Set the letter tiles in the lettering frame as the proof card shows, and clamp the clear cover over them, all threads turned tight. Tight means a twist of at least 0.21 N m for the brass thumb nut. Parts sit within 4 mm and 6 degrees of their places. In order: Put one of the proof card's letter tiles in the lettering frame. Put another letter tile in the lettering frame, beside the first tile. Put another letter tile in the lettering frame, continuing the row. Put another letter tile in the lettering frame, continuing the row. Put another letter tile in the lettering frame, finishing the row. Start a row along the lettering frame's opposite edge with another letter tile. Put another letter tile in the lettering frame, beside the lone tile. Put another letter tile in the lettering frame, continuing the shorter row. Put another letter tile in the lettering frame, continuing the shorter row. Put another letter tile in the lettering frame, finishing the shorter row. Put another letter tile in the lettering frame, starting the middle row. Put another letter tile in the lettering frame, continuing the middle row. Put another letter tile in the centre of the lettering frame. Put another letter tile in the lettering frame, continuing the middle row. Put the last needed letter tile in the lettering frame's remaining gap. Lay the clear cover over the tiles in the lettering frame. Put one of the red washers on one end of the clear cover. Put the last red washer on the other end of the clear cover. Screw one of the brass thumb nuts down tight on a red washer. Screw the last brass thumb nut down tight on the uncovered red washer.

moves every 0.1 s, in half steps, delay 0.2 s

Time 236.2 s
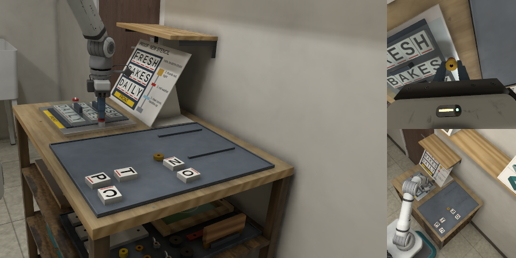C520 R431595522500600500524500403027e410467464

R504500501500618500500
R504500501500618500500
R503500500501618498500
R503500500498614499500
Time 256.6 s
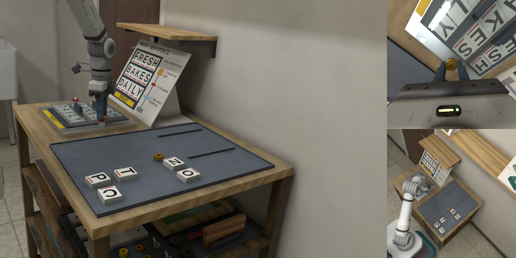C520 R431596522500600500514500599027e410467464

R500500503500614500500
R500500503500614500500
R500500503500614500500
R500500503502614501500
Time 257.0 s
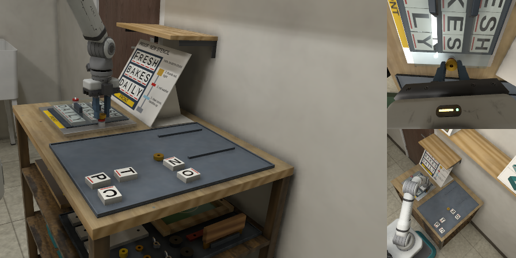C520 R431596522500600500578500563027e410467464

R500500503501614498500
R500500503501614498500
R502500504501612498500
R502500504501612498500
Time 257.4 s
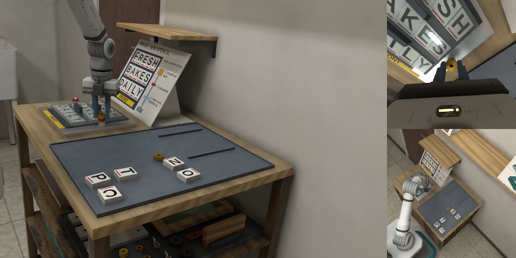C520 R431596522500600500599500488027e410467464

R502500504501614498500
R503500503501614498500
R503500503501614498500
R503500503501614498500
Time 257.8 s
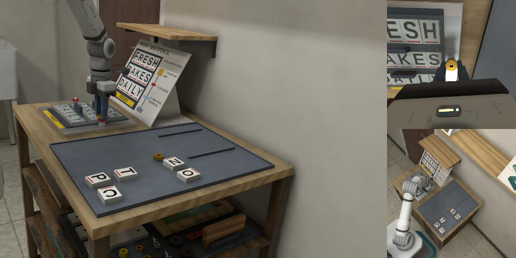C520 R431596522500600500561500421027e410467465

R503500503501614498500
R503500503501614498500
R504500501501610498500
R503500500500592500500
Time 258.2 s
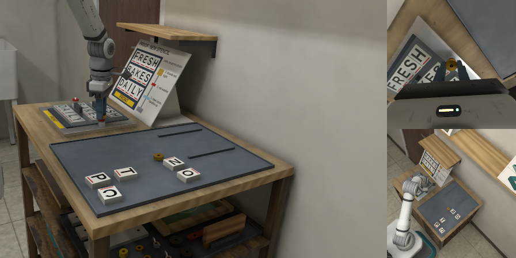C520 R431596522500600500486500401027e410467465

R502500501500568500500
R500500503500538500500
hold
hold
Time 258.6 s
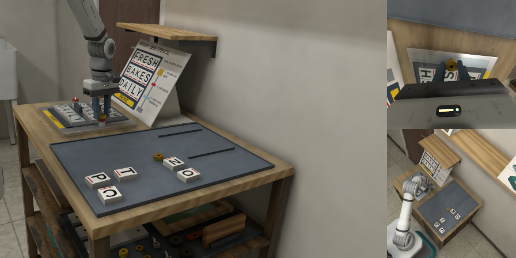C520 R431596522500600499430499428030e410467465

hold
R502500501501500498511
hold
hold
hold
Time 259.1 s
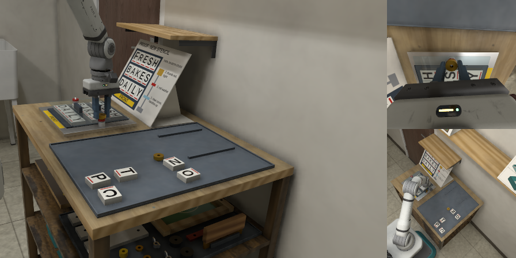C520 R431596522500600500426500432029e410467465

hold
hold
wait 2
R503480497
R509460489500498500500
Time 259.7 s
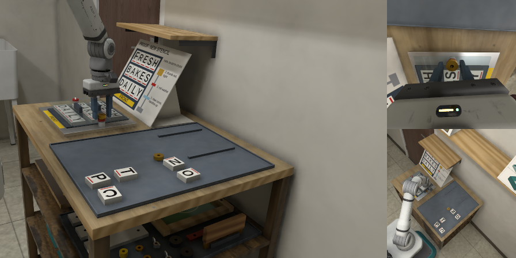C520 R431596523500600500426500432040e410467465

R533456465500484500500
R556468443500466500500
R562482439499446502500
R553492447500434500500
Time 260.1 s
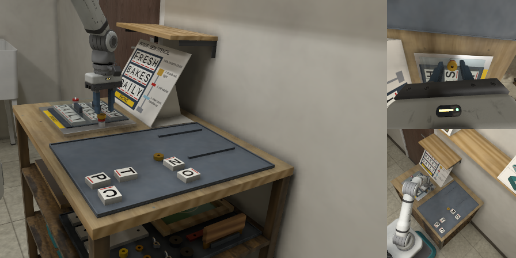C520 R436589518501600500432500427040e411463460

R542496457500428500500
R539498457500426500500
R540498460498426499500
R540500460498426499500
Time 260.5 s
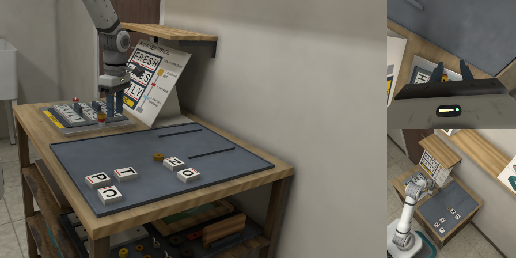C520 R446587508500600501472500404040e416460454

R540500460500428500500
R541500459500428500500
R541500459500426500500
R538500459498426499500
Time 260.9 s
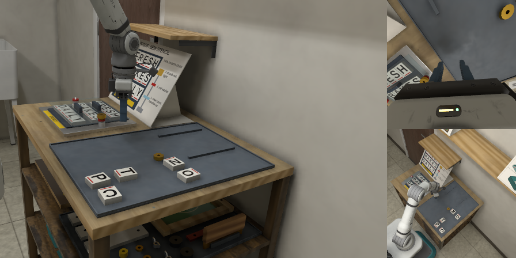C520 R455587500500600501523501403040e421458449

R538500459498426499500
R540500460498426499500
R540500460500426500500
R540500460500428500500
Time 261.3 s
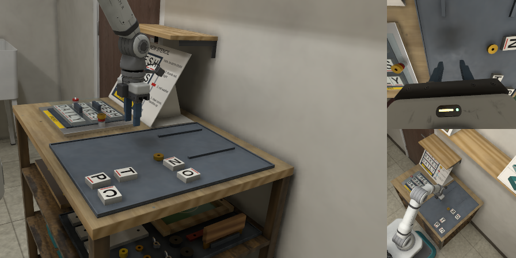C520 R463588491500600500569500428040e425458445

R540500460500428500500
R540502460500426500500
R541504459498426499500
R544506455498428499500
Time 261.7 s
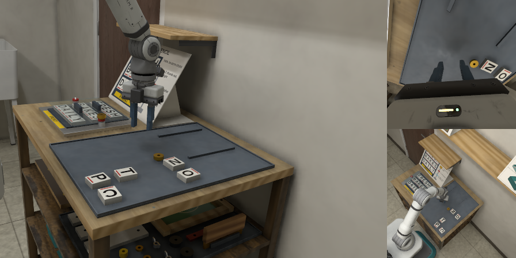C520 R472588483500600500596501472040e430457441

R547514451500436500500
R549524449500448500500
R538530459500468500500
R524528476498486499500
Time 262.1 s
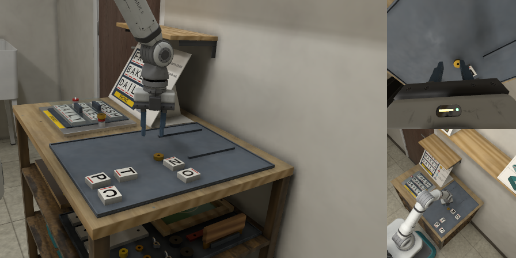C520 R481590474499600500598501520040e435459437

R512524489
R504516495501500498500
R500508497
R498502499500500500500
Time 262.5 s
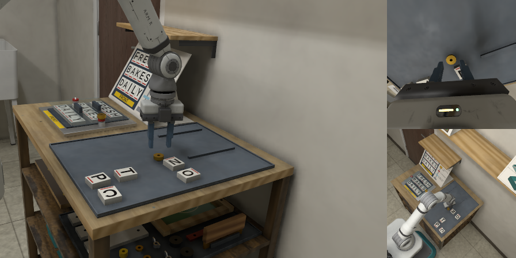C520 R486595469500600500595500530040e441462436

hold
hold
R500500500
hold
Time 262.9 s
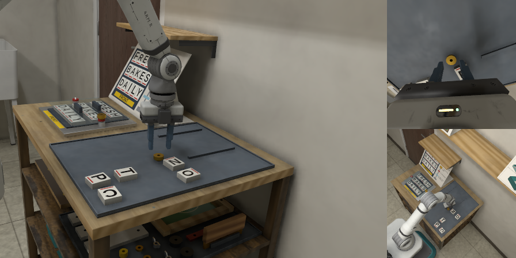C520 R486596469500600500595500530040e441463436

hold
R500516500
R499530502
R499538502
R500532500
R498522499
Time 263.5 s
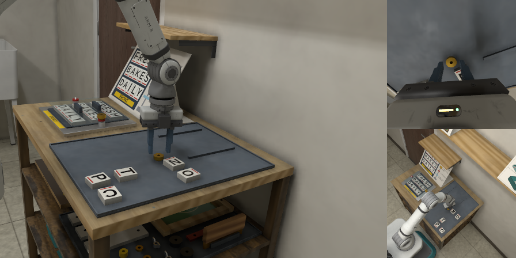C520 R486600469500600500595500530040e443465437

R500512500
hold
hold
R500498500500500500478
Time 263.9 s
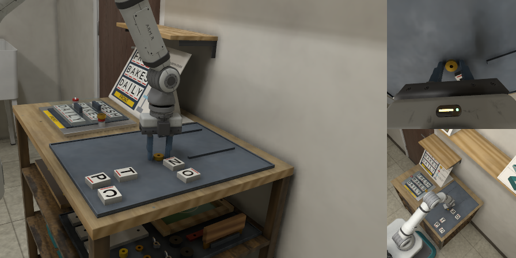C520 R486605469500600500595500530040e445468438

hold
hold
hold
hold
